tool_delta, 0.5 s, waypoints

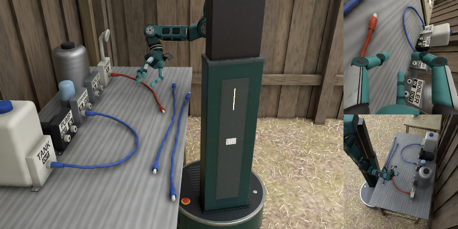R -135 577 1344, -37 51 -77, -82 -58 1, 57, tips 0 -37 152, 32 18 152, -32 18 152. Base. Camera 686, -1 49 87, 100 3 0

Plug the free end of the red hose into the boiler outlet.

R566433555542523460501t500501500i500500500m500500500 B500500500
